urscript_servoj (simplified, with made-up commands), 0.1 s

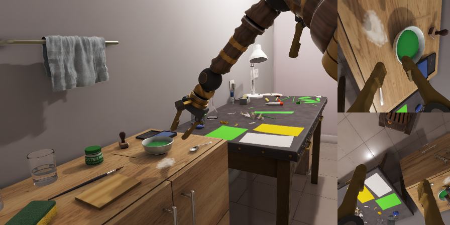R joints 122 6 85 79 121 94 -107, 430 33 330, 0 0 -100, 0 100 0, 100. L joints 121 -13 -29 94 30 -10 -65, 567 411 96, 35 44 -83, 51 66 56, 32. Torso joints 371. Camera -241 549 340, 97 -12 -21, -14 -99 -7
right: servoj([2.1307, 0.1026, 1.4762, 1.3833, 2.1060, 1.6406, -1.8693])
right: rq_move(0)
left: servoj([2.1138, -0.2260, -0.5063, 1.6394, 0.5209, -0.1678, -1.1362])
left: rq_move(172)
set_torso([0.371])

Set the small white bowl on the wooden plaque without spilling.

right: servoj([2.1304, 0.1019, 1.4762, 1.3821, 2.1067, 1.6417, -1.8697])
left: servoj([2.0769, -0.2126, -0.5039, 1.6152, 0.5053, -0.1120, -1.1470])
